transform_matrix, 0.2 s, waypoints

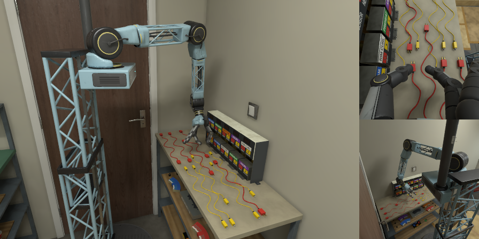R 594 217 111, 9 -55 -83, -98 -18 1, 29, tips 0 -27 176, 30 124 158, 0 25 178, -30 124 158. Base. Camera 285 -1076 737, 11 94 -34, 99 -11 2
matrix: 0.150 -0.984 0.092 0.594 -0.816 -0.176 -0.551 0.217 0.558 0.007 -0.830 0.111; gripper: 0.029; thumb: 0.000 -0.027 0.176; index: 0.030 0.124 0.158; middle: 0.000 0.025 0.178; ring: -0.030 0.124 0.158
base: 0.000 0.000 0.000

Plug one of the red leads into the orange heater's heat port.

matrix: 0.151 -0.984 0.099 0.610 -0.818 -0.181 -0.546 0.219 0.555 0.001 -0.832 0.089; gripper: 0.030; index: 0.030 0.125 0.157; middle: 0.000 0.026 0.178; ring: -0.030 0.125 0.157
base: 0.000 0.000 0.001
